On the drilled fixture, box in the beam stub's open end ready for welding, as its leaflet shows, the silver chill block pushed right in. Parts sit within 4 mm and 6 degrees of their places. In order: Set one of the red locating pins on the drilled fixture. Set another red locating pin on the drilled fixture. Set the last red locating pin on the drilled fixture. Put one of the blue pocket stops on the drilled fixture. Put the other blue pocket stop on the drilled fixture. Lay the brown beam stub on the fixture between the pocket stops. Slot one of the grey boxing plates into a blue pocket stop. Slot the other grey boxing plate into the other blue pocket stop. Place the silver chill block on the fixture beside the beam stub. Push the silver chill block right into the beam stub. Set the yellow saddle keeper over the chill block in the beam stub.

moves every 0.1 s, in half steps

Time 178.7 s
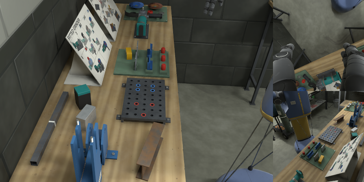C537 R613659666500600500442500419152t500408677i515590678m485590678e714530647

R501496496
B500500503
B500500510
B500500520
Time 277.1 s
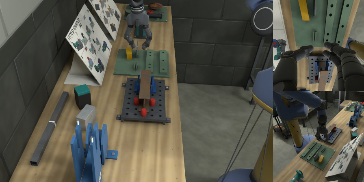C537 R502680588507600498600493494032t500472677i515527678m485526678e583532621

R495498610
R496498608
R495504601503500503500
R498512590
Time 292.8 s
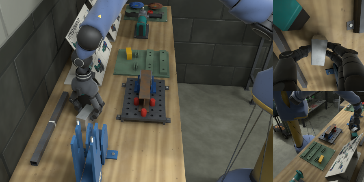C537 R448705480500600500593500464041t500469677i515532678m485532678e509551547

Rt500527489i500478493m500478493
hold
Ri500478493m500478493
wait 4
R504492499
hold
hold
hold
R502472498
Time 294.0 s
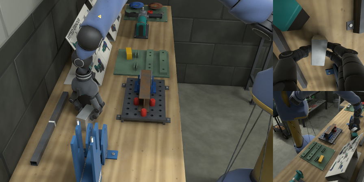C537 R449705480500600500593500464039t500470676i515531678m485531678e509551547

R502450498
R502424498
R504404499e521468517
R504388501e519482535
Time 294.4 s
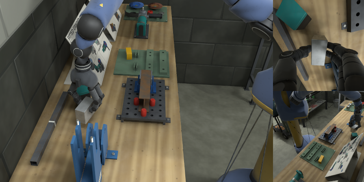C537 R449692480499600500593501464039t500470676i515531678m485531678e513545550

R507386506500498500500e523478536
R521392523
R538404541500496500500
R555432564500492498500
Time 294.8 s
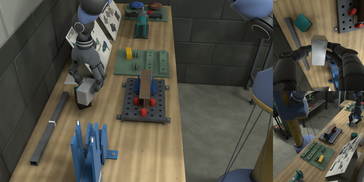C537 R451673484499600500594501465039t500470676i515531678m485531678e522537562

R564462580500490498500
R567482585500490498500e547492581
R569492585500490498500e547498581
R571494586500490498500e550508587
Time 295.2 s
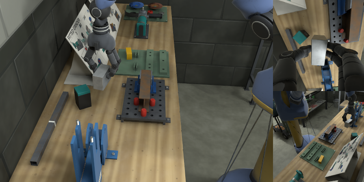C537 R466666503499600500596500472039t500470676i515531678m485531678e533535580

R571494586500490500500
R569494583500492500500
R566494581502492498500
R563494576502492498500e552518569
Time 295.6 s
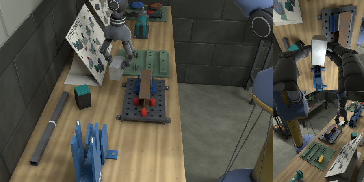C537 R481666521499600499598501479039t500470676i515531678m485531678e546539601

R558494569502492498500e559488548
R558494571502492498500e571448520
R564492578502490498500e588418500
R571490586500490500500e597430508
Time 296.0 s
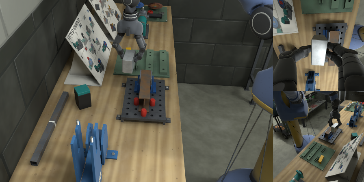C537 R493667537500600500599500485039t500470676i515531678m485531678e563530607

R572492590500490500500e593464532
R570502590500490500500e582490543
R563528582500492498500e560508542
R552550567500492498500e531520534
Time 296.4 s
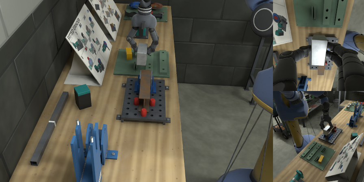C537 R508670556499600499600501492039t500470676i515531678m485531678e581525615

R535574543e494538527
R520584521e465552521
R511576507e456552514
R504554501e463540510
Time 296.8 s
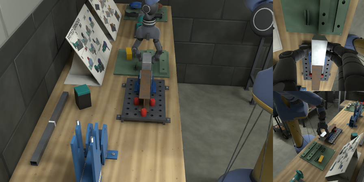C537 R513688562500600500600500494039t500470676i515531678m485531678e577534620

R504530499e476526505
R505512497
R504500499
hold
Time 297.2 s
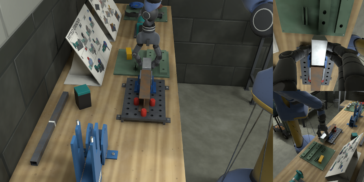C537 R513693562500600500600500494039t500470676i515531678m485531678e574537621

hold
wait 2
R502492498
R500494498
hold
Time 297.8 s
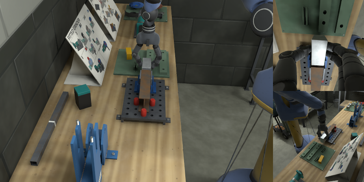C537 R513693562500600500600500494039t500470676i515531678m485531678e574537621

hold
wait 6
R503500495496500499500
R503506488494500499500
R501506486
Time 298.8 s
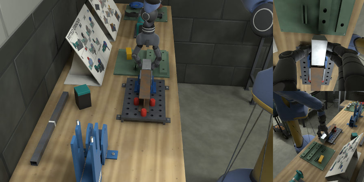C537 R513695561501600498600499494039t500470676i515531678m485531678e573539621

R501500486498500500500
R503494486
R503492486
R501492486
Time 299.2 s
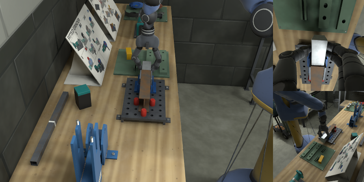C537 R512696558501600497600499494039t500470676i515531678m485531678e571541622

R502492482
R503492478
R501492476
R500492473498500500500
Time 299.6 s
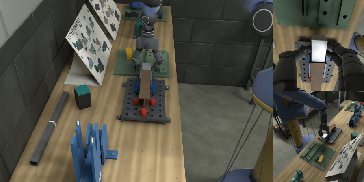C537 R512696554501600497600499494039t500470676i515531678m485531678e568543621

R501492476
R501492486
hold
hold
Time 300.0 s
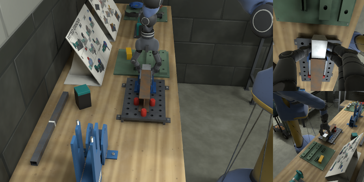C537 R512696551501600497600498494039t500470676i515531678m485531678e567544621

R502496498t500520493i500483495m500483495
Rt500507498i500494499m500494499
Rt500499500i500501500m500501500
Rt500498500i500502500m500502500
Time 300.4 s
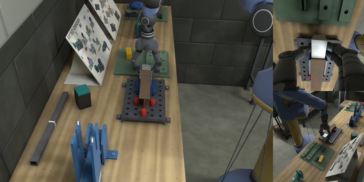C537 R512696551501600497600498494041t500468676i515531678m485531678e567544621

Rt500498500i500504500m500504500
Rt500497500i500504500m500504500
Rt500494500i500505500m500507500
Rt500494500m500507500
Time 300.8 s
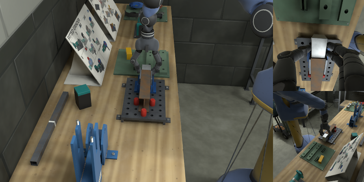C537 R512696551501600497600499494048t500464676i515536678m485534677e567544621

Rt500496500i500502500m500508501
Rm500507501
Rm500507501
hold
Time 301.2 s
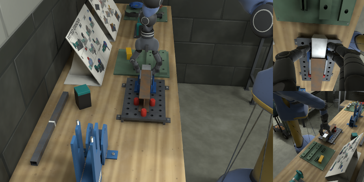C537 R512696551501600496600499494054t500461676i515538678m485537677e567544621

R503498503m500507501
R506498520502500500500m500508502
R507500541504498501500
R507498561503498503500m500501501
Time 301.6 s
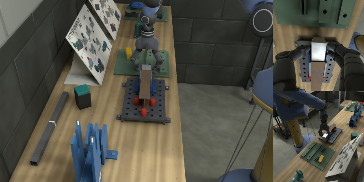C537 R512696555501600498600499494058t500461676i515538678m485544679e569542621

R503498566503498503500m500495499
R487500558
R466506540504500501500m500496499
R459510519
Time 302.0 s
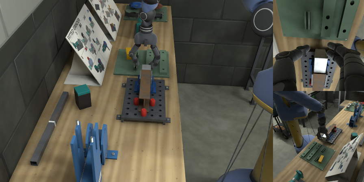C537 R509697567500600499600500495055t500461676i515538678m485539678e573540622

R463508500
R479502483
R494498472
R501496467
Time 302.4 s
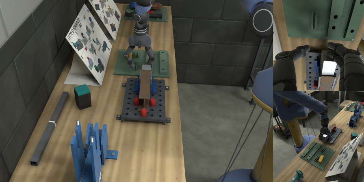C537 R503698565500600500600500495055t500461676i515538678m485539678e568544622

R501496467e481510496
R502498474m500499500
R501498478
R500496482
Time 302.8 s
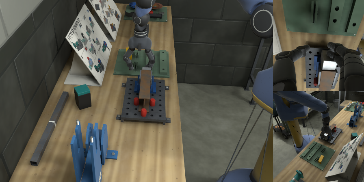C537 R503698560500600500600500495055t500461676i515538678m485539678e565545620

R501496486
hold
Rm500498500
hold
Rm500498501
R500494498t500495500i500505500m500503501
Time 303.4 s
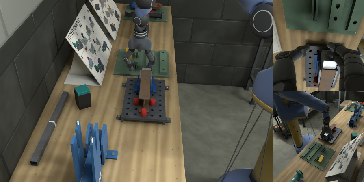C537 R503698558500600500600500496055t500461676i515538678m485538678e564546620

R502484511t500487500i500513500m500513500
R501474525500506502500t500479500i500521500m500525499
R497474538500518500500t500482500i500518500m500523499
R493482548500530500500i500512500m500512499
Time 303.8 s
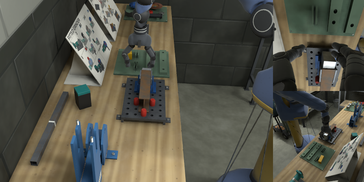C537 R503694563500600500600500490092t500442677i515556678m485559678e568542621

R488492551500536500500m500502500
R488496551500536500500
R488498551500536500500
R489496549502538500500
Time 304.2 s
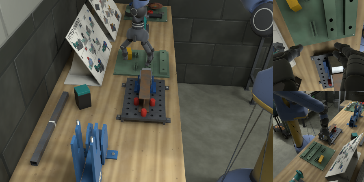C537 R500694574500600499593500464100t500438677i515560678m485561678e573542623

R489496549502538500500
R488496551502538500500
R488496551500536500500
R488498551500536500500
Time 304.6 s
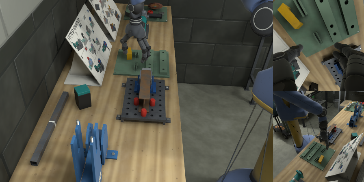C537 R497694585500600500579500439100t500438677i515560678m485561678e576542625

R486498550502536502500
R489498549502538500500
R489496549500536500500
R488496551500536500500
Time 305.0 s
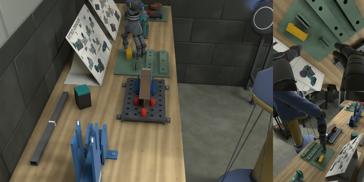C537 R494694596500600499559500420100t500438677i515560678m485561678e579544627

R488496551502536500500
R488496551502538500500
R488496551502538500500
R489498549502536500500
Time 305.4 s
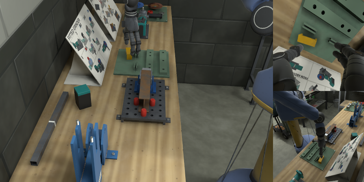C537 R491694607500600500535500406100t500438677i515560678m485561678e580545629

R490500545502534502500
R491504539500530502500
R493510529500522500500
R498514518502514500500
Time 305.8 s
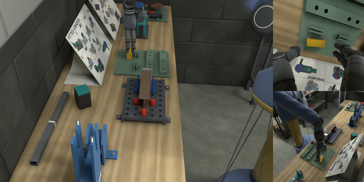C537 R489695616500600500513500401100t500438677i515560678m485561678e581548631

R501512506502506500500
R502508502
R502508500
R502508498
